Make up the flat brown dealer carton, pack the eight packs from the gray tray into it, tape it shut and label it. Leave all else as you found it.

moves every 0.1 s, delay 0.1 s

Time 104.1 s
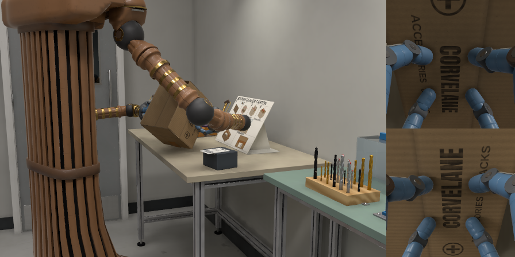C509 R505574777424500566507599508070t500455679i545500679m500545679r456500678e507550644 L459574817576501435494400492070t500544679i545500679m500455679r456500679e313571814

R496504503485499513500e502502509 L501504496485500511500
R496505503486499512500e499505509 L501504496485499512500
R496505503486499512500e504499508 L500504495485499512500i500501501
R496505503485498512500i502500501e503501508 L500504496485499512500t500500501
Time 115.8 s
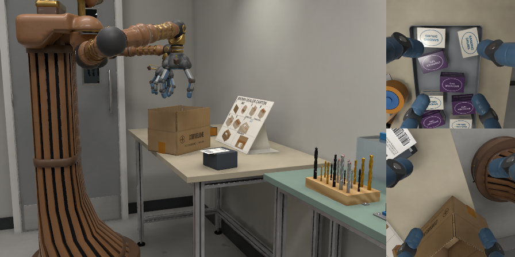C509 R482537711500600500429500570132t500424679i575500679m500576679r425500679e426484625 L447552927481598493411486544098t500558679i559500679m500441679r441500679e359483957

L503506503501508499500
L510518509501522498500
L515526513502531499500e519513501
L516528515503533499500e520509500
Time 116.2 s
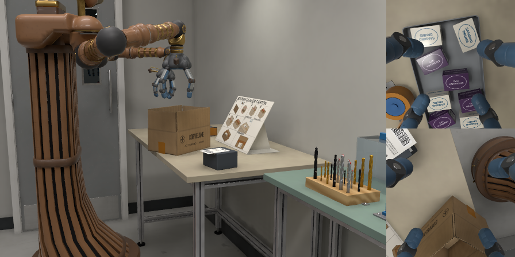C509 R482537711500600500429500570132t500424679i575500679m500576679r425500679e426484625 L450557930482598498423487562098t500558679i559500679m500441679r441500679e361486958

L516528514503534499500e517509500
L515528514503534500500
L515528514504534501500
L515528515504534502500
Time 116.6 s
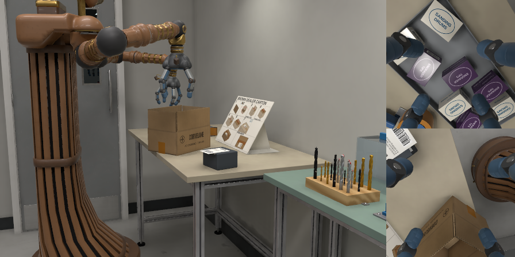C509 R482537711500600500429500570132t500424679i575500679m500576679r425500679e426484625 L458570937483598511464484592098t500558679i559500679m500441679r441500679e369491958

Re502500501 L516528515504534503500e518504498
L516527515505534503500e519502498
L516525514505532504500e519504498
L514524512504529504500e517503498
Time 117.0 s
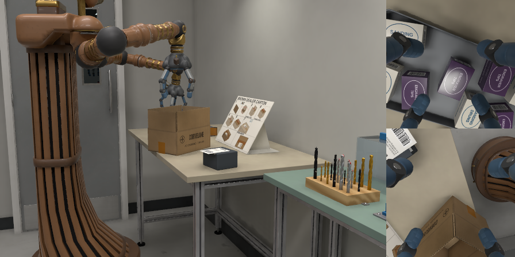C509 R482537711500600500429500570132t500424679i575500679m500576679r425500679e426484625 L466583944487596524515478597098t500558679i559500679m500441679r441500679e376493957

L511520510504524504500
L508514508503519503500
L505509505502512502500
hold
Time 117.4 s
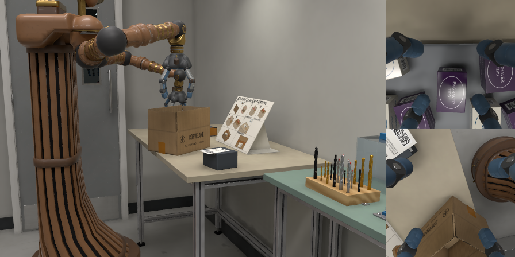C509 R482537711500600500429500570132t500424679i575500679m500576679r425500679e426484625 L471591948489594531547477585098t500558679i559500679m500441679r441500679e382495956

L499500500501501499500
hold
hold
L500514500
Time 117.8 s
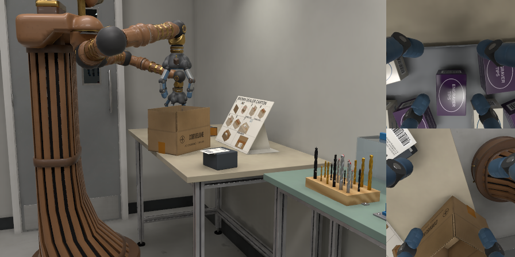C509 R482537711500600500429500570132t500424679i575500679m500576679r425500679e426484625 L471592949490594533549476584098t500558679i559500679m500441679r441500679e382495956

L500529500t500496500i497500500m500503500r504500500
L500532500t500490500i491500500m500509500r509500500
R499499500 L499526500t500487500i488500500m500513500r513500500
L499514500t500488500i488500500m500513500r513500500
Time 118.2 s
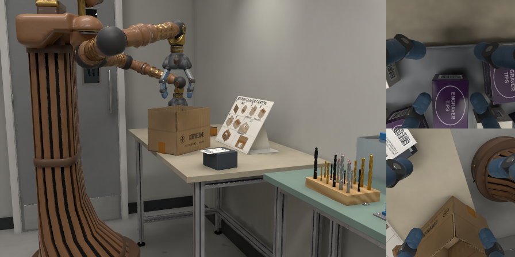C509 R482537711500600500429500570132t500424679i575500679m500576679r425500679e426484625 L471603949490594533549476584085t500551679i553500679m500447679r447500679e384501955

Lt500494500i495500500m500499500r500499500
Lt500497499i495500500r498498499
Lt500497499i497500499m498507498r507498498
Lt500494498i492500498m499514497r514499497
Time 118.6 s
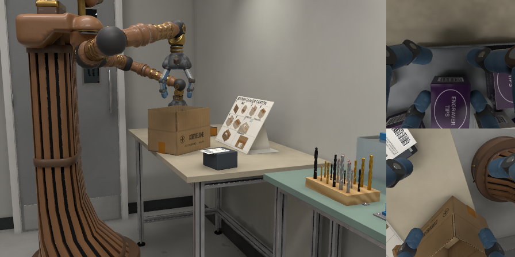C509 R482537711500600500429500570132t500424679i575500679m500576679r425500679e426484625 L471605949490594533549476584074t500542679i544500679m501449679r449501679e384503955

Lt500491497i488500496m499519495r519499495
Lt500492496i488500495m497519494r518497494
Lt500495498i493500497m495515495r515495495
Lt500508503i508500504m495502501r501495501
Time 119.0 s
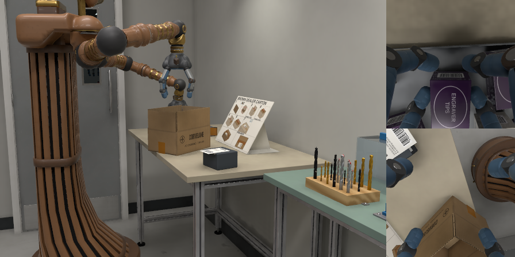C509 R482537711500600500429500570132t500424679i575500679m500576679r425500679e426484625 L471605949490594533549476584056t500533675i532500674m506457678r457507678e384503955

hold
Lm494503501r502494501
Lm493505500r504493500
Lm492506499r506492499
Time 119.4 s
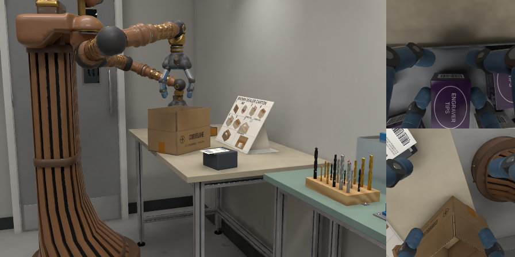C509 R482537711500600500429500570132t500424679i575500679m500576679r425500679e426484625 L471605949490594533549476584068t500541679i541500679m504454680r454505680e384503955

Lm492508498r507491498
Lm491509497r509491497
Lm491510497r510491497
L499490498m491511496r511490496e503492500
L500473496500499500500m490512496r512490496
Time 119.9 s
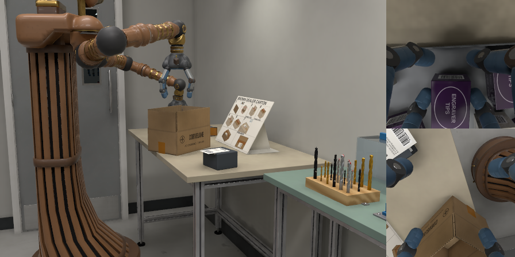C509 R482537711500600500429500570132t500424679i575500679m500576679r425500679e426484625 L471605949490594533549476584069t500541679i541500679m502453681r453503681e384503955

L501460491500498500500m490513495r513490495
L501457483499497500500m490514495r514490495
L502459475499496499500m490515494r515489495
L504462467499495499500m489515494r516489495e513482497
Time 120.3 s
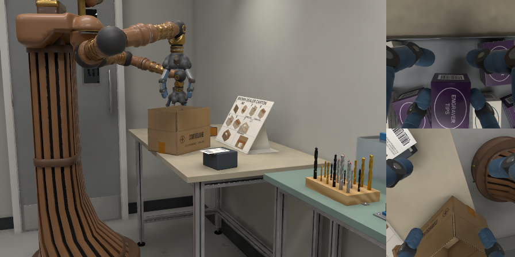C509 R482537711500600500429500570132t500424679i575500679m500576679r425500679e426483625 L472588944490594532546476586069t500541679i541500679m502453680r453502680e384495956

L505465461499494500500m489516494r517488494e521484495
L506468456498493500500m488517494e526489493
L507472452498493500500m488518493r518487493e528489492
L506477450498494500500m487519493r519487493
